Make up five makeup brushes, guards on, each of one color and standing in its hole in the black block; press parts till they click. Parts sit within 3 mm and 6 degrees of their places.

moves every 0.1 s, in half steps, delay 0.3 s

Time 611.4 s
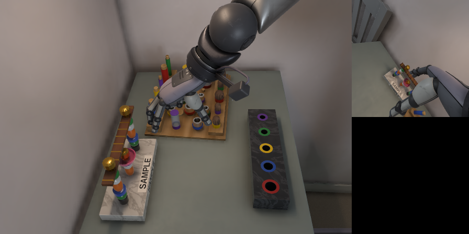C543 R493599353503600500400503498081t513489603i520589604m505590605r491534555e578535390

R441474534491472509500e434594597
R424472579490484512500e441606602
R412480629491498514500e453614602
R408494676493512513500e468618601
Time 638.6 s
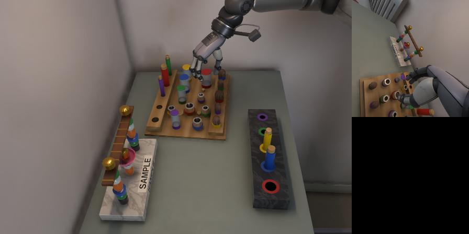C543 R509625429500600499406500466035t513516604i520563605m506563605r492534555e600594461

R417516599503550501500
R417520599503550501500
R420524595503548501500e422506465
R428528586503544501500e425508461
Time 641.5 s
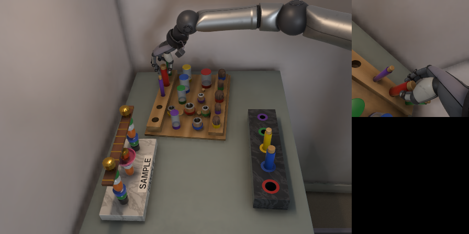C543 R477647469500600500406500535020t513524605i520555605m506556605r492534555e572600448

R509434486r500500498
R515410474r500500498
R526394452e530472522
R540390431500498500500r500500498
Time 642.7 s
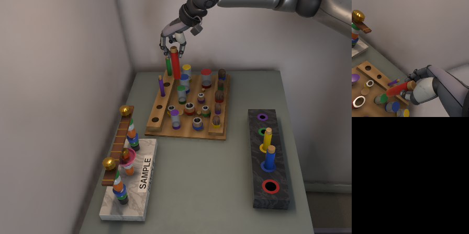C543 R490618446500600501406499534018t513525604i520555605m506555605r492535548e583591455

R576492366
R576496366499498498500
R576500366499496498500
R575500369e458492477
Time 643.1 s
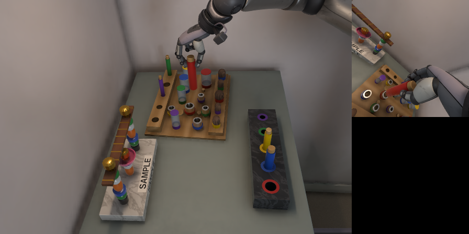C543 R502615425500600501405500532018t513525604i520555605m506555605r492536547e586590456

R575500369
R575502369500498500500
R574504367500498500500
R575508369500496500500e428462439
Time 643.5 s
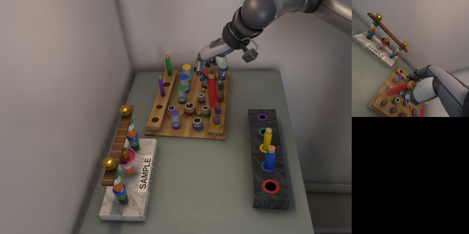C543 R514614404500600501405500531018t513525604i520554605m506555605r492536547e582588454

R575518369e429442427
R573528374e437422416
R568544382e440422405
R561560394e441446402
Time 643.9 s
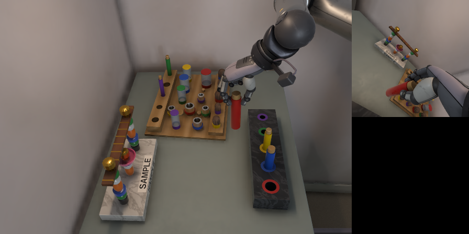C543 R525615383500600501405500530018t513525604i520554605m506555605r492536547e571585447

R550572419499500498500
R535578443499498498500
R521570466
R511554483
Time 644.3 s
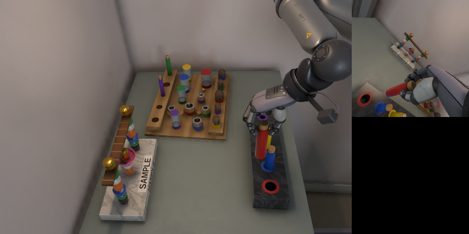C543 R536621363500600501404500529018t513525604i520554605m506555605r492536547e561574432

R505534493
R503516496
hold
hold
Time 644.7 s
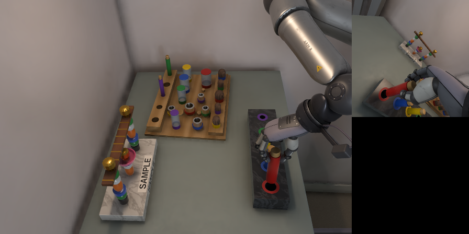C543 R541633356500600501404500528018t513525604i520554605m506555605r492536547e555575423

hold
R503500496501500502500
R504504495505500504500
R506508494506500506500e493490479
R504510495e497484477
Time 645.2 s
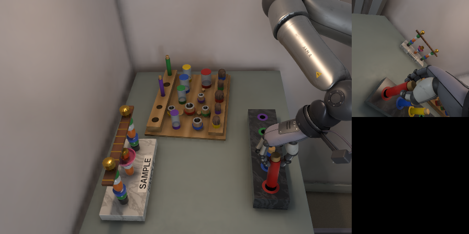C543 R541635356500600500404500528018t513525604i520554605m506555605r492536547e554576423

R503512496504500503500e498484483
R501512497
R502514499
R502512499
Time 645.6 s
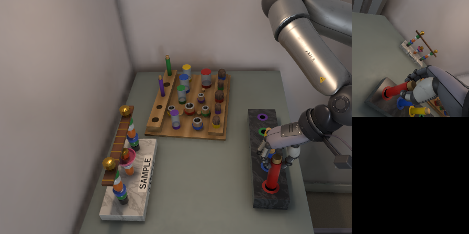C543 R541636355498600503404497528018t513525604i520554605m506555605r492536547e553575420

R502514499
R501512497
R501512497
R501512497
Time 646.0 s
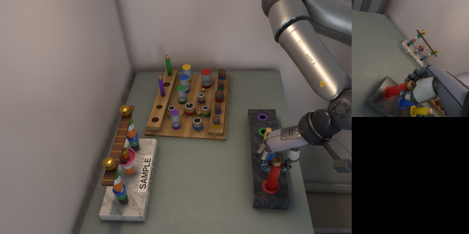C543 R541639355498600503404497528018t513525604i520554605m506555605r492536547e553574419

R502514499
R502514499
R502514499t500510497i500495499
R499512498
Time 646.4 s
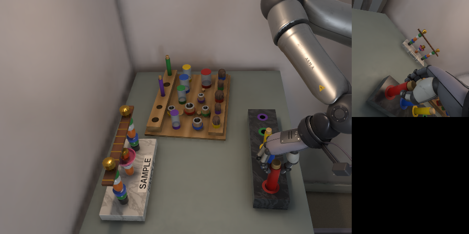C543 R541641355498600503404497528018t513525604i520554605m506555605r492536547e552575418

R499512498
R500512500
R502512499
R502512499
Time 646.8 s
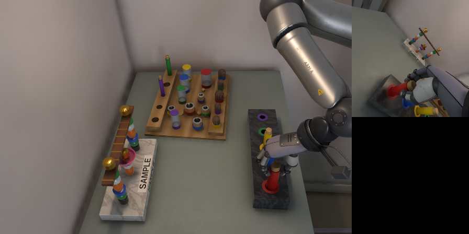C543 R541643355498600503404497528018t513525604i520554605m506555605r492536547e552576418

R501512497
hold
hold
hold
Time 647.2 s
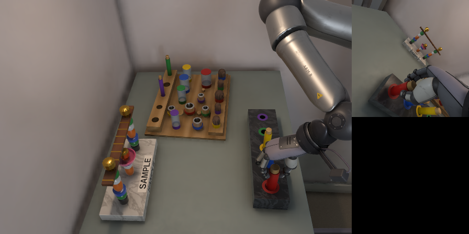C543 R541645355498600503404497528018t512525604i521554605m506555605r492536547e551577417

R502500499
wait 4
R502500499
hold
hold
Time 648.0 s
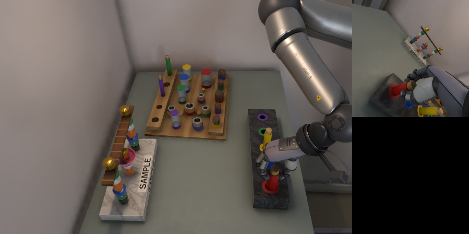C543 R541646355498600503404497528017t512525604i521554605m506555605r492536547e551578417

Rt501507498i499497499m499496499
Rt500502500i500499500m500499500
Rt500499500i500501500m500501500
Rt500498500i500502500m501502500
Rt500497500i500504500m500503500
Rt500495500i500505500m500505500
Rt500494500i500505500m500505500r500499504
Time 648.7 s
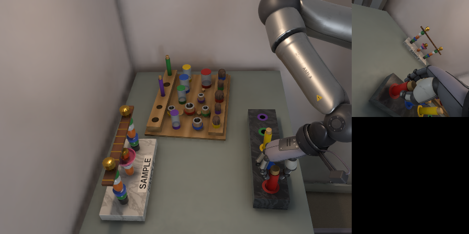C543 R542646355498600503404497528019t512524604i521555605m505556605r492536547e551578417

hold
Ri499502500r500499505
Rr500499504
R502496499r500499504
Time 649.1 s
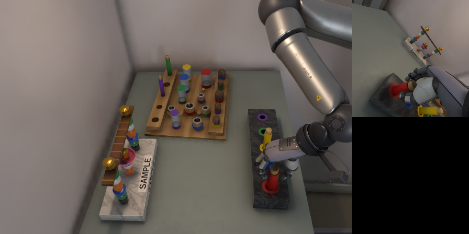C543 R542646355498600503404497528027t512520604i521559605m506560605r492536547e551578417

R502484499
R500466500
R495444507e518476525
R487430518t501504500i500496500m500496500
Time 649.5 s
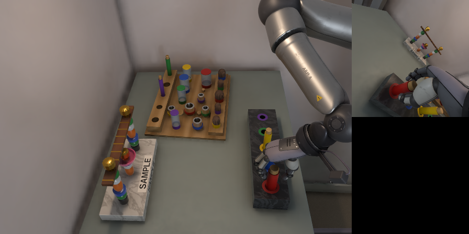C543 R542646355498600503404497528033t512517604i520562605m506563605r492534554e551578417

R469426544500502500500i500499500m499498500
R453432568t501508499i500497500m499496499r500500498
R437444590499504498500t500500501i500499500m500499500r499500500e573498606
R430458606t500503500i500497500m500497500r500500499e580514607
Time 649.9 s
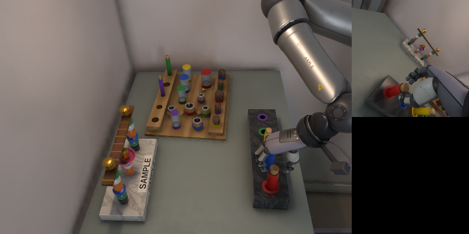C543 R541639356498600503404497528032t512517604i520561605m506562605r492534555e553574420

R425472613t500498500i500501500m500501500r500500501e581526600
R421482615498504501500t500499500i500499500m500499500e578530585
R421488615e572532570
R421492615i500499500e564530556
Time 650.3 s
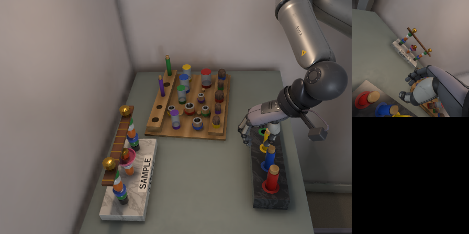C543 R532630369499600503404498530025t513521604i520559605m505559605r491534555e564573435

R421494615500504500500e554530546
R420496618
R420496618500504500500
R422498617
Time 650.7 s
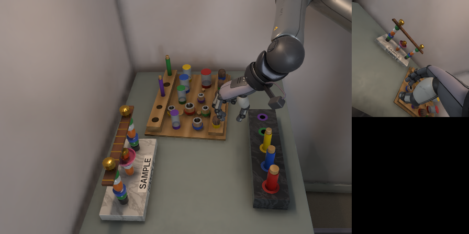C543 R519627388499600502405498531025t513520604i520558605m505558605r492534555e576577448

R422498617500504500500
R421498615
R421500615500504500500
R421502615
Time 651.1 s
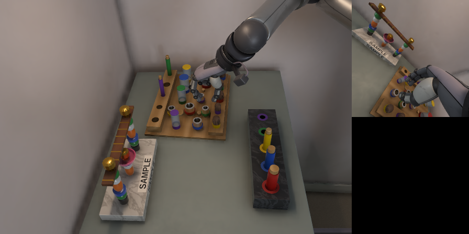C543 R506627407499600501406499533025t513520604i520558605m505558605r492534555e582581453

R422506617500504500500e479510491
R421510615e472512486
R424516611500504500500e462516480
R429520604
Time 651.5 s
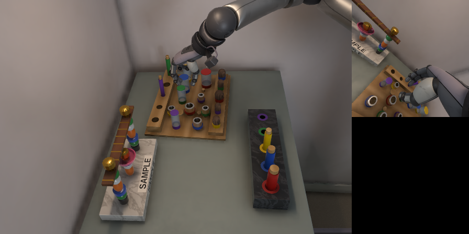C543 R493627426500600501406500534025t513520604i520558605m505558605r492534555e582582453

R438528588499504503500
R453534568
R470536546
R482532526
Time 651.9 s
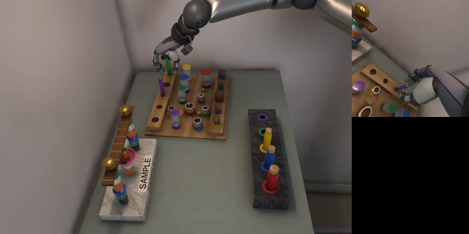C543 R481630444501600500407501536025t513520604i520558605m505558605r492534555e577584450

R492520511
hold
hold
hold
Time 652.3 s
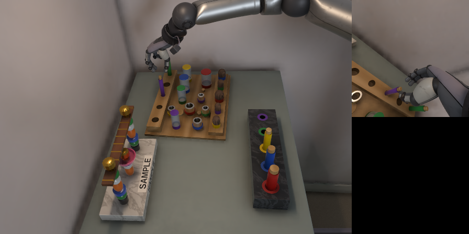C543 R474635454500600500407500537025t513520604i520558605m505558605r492534555e571587447

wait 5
R503506496
R501516497502500499500
R501530497
R501536497
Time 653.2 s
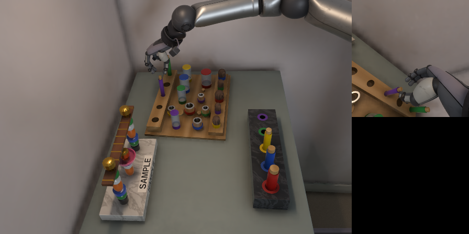C543 R474637454500600500407500537025t513520604i520558605m505558605r492534555e571587447

R501540497
R502540499t500504500i500496500m500496500
R504532498t500510500i500491500
R502520499t500505500i500495500m500496500
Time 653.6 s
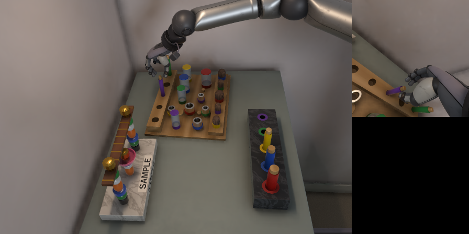C543 R474641454500600500407500537025t513520604i520558605m505558605r492534555e570589446

Rt500504500i500495500m500496500
Rt500503500i500497500m500496500
Rt500502500i500499500m500498500
Rt500505498i500498499m500499499
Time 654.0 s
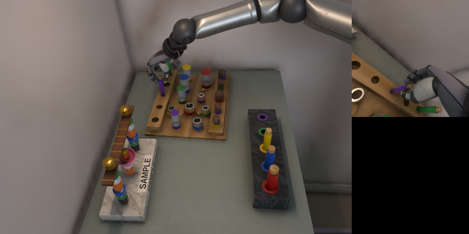C543 R474647454500600500407500537013t513527605i520552605m505554605r492534555e570590446

Rt501508498i499496499m500497499r500500498
R501494497
R503482496i499496499r500500497
R504462495t500507498i499495498m500496498
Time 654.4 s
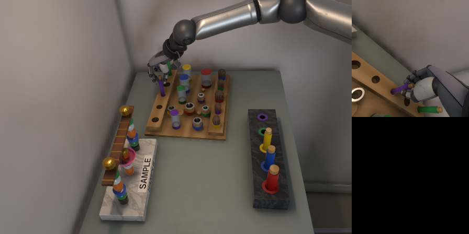C543 R474647454500600500407500537010t513528604i520550605m505551605r492534555e570590446

R511434494500496500500i500494498m500495498r500500498
R519408490500492500500t500508497r500500498e525474516
R541390478500484500500r500500498e547470529
R562386467500476500500t501509497i499496499r500500498e564474538
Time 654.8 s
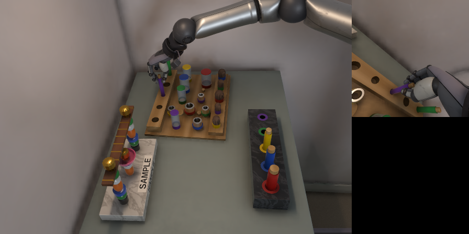C543 R474645454500600500407500537008t513530604i519549605m505551605r492534552e570590446

R587400455500466500500r500501498
R606422443500460500500t501510497i498495498r500501498
R620450436500454500500t501511497m499495498
R625472433499452498500r500501499
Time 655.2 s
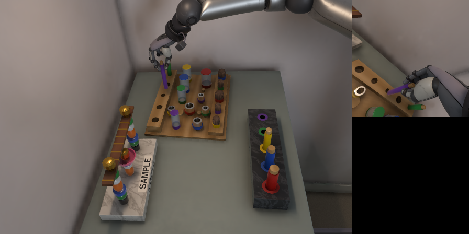C543 R479630452500600501405500531007t513530604i521548605m505550605r492534550e576585450

R627492432499450498500r500501499
R627506432499448498500
R627516432499448498500
R629520431499448498500
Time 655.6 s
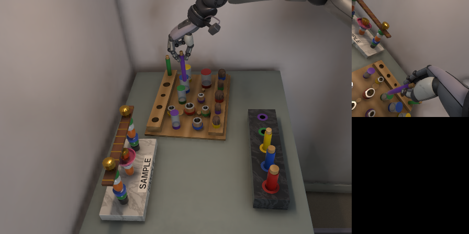C543 R496620443499600501400499508007t513530604i520548605m505550605r492535548e592585458

R629526431499450498500
R627528432499450498500
R624534431499450498500
R619538434499452498500e587544489
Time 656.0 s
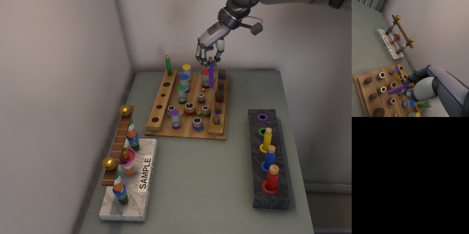C543 R517621432500600501402500480006t513530604i520549605m504550605r492536547e608592462

R605542442499458498500
R585544452499466498500
R559542466499476498500
R536538478499484498500
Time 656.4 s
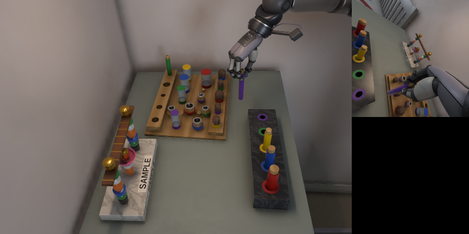C543 R537626422499600501411500454006t513530604i520549605m504550605r492536547e623600461

R518526488
hold
hold
hold
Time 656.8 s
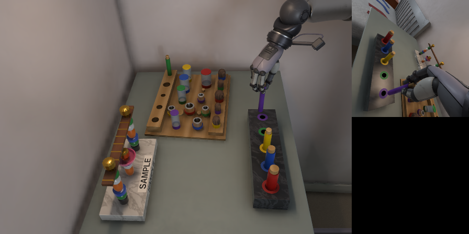C543 R548633416500600501420500440006t513530604i520549605m504550605r492536547e632604459

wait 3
R497500499
R496500500
hold
hold
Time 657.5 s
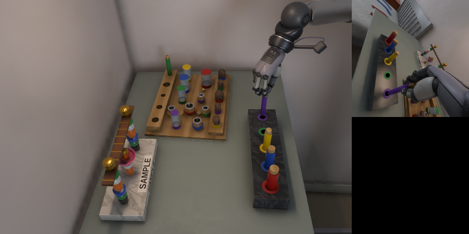C543 R549635415500600500421500439006t513530604i520549605m504550605r492536547e633605459

R499500498
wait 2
R502502499498500501500
R504504498
R506508499497500504500
R506512499
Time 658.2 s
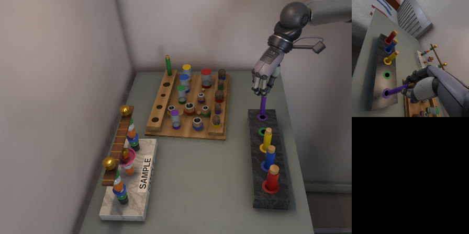C543 R549635415500600500421500439006t513530604i520549605m504550605r492536547e633605459

R502512499
R501512497
R499512498
R499514498
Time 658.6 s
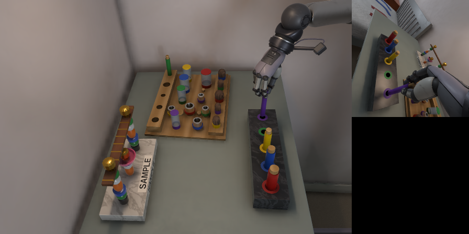C543 R549636416499600499421498439006t513530604i520549605m504550605r492536547e635606458

R499514498
R499514498
R499514498
R499512498
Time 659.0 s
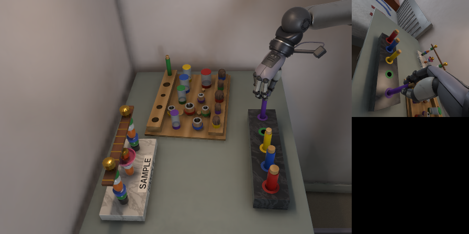C543 R550638416498600499421498439006t513530604i520549605m504550605r492536547e635606458

R499512498
R499512498
R499514498
R499514498
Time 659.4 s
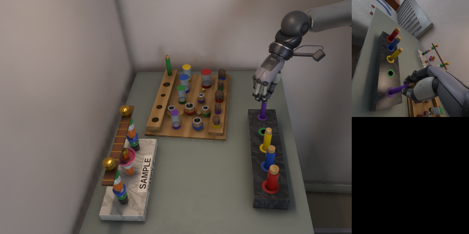C543 R550641416498600499421498439006t513530604i520549605m504550605r492536547e636606458

R501514497
R501512497
R499512498
R499512498
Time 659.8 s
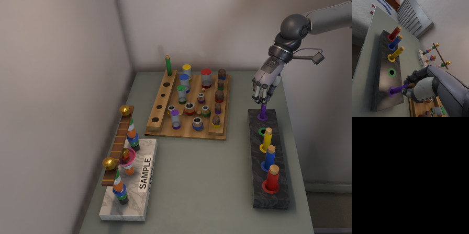C543 R549643416498600499421498439006t513530604i520549605m504550605r492536547e636606458

R499512498
hold
R499504498
hold
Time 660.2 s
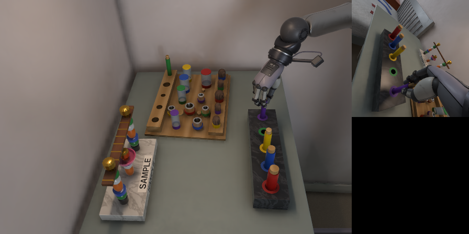C543 R550645416498600499421498439006t513530604i520549605m504550605r492536547e636606458

hold
Rt501507498i499496499m500497499
Rt500502500i500499500m500499500
Rt500499500i500501500m500501500
Rt500498500i500502500m500502500
Rt500497500i500504500m500504500
Rt500495500i500505500m500505500
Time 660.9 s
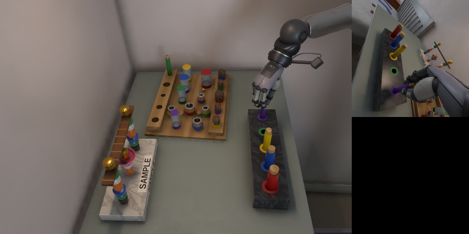C543 R550646416498600499421498439008t512529605i520549605m504550605r492536547e636606458

Rt500493500i500506500m500506500r500499504
Ri500505500m501503500r500498505
Rr500498505
Rr500499504
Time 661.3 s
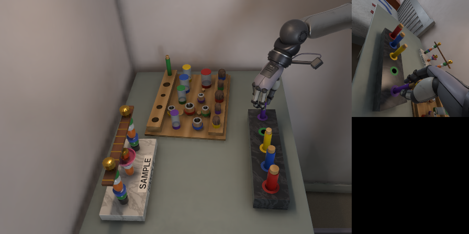C543 R549646416498600499421498439016t512525605i520554605m504555605r492536547e636606458

R499496498r500500503
R498482501500502500500
R490466507500504500500t500498500i500502500m500502500
R474448523499514498500r500500501
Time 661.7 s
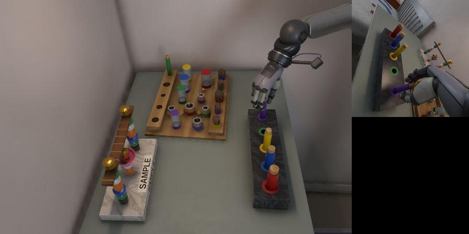C543 R549646416498600499421498439024t512521605i520558605m505557605r492533554e636606458

R454436541499524498500i500501500
R435436560499536498500
R420444575500544500500
R411456584500548500500
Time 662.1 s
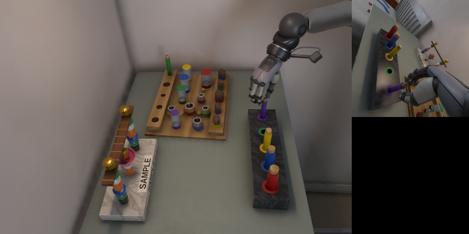C543 R547641418498600499418498442027t512520605i520559605m505559605r492534555e635606458

R408466586500550500500
R408474586502550499500
R409480588502550499500
R409484588502550499500
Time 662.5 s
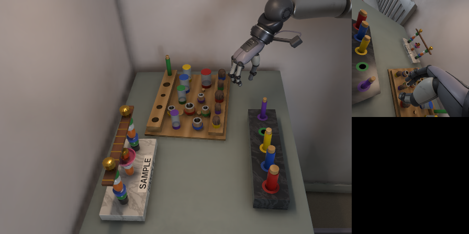C543 R535632430499600498407498463027t512519605i520559605m505559605r492534555e627602461

R407488589501550502500
R407490589501550502500
R407492589503550501500
R409496588502550499500
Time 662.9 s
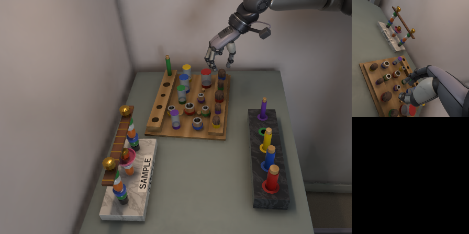C543 R520629444500600499400500490027t512519605i520559605m505559605r492534555e617597462

R409498588502552499500
R409500588502552499500
R409504588503552501500
R409510588503550501500
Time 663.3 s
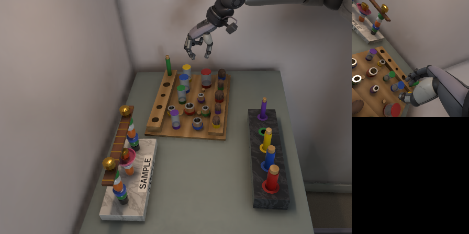C543 R505628459500600499402500518027t512519605i520559605m505559605r492534555e604592461

R411518584503548501500
R422528574503542501500
R436536562503536501500
R456538542503524501500
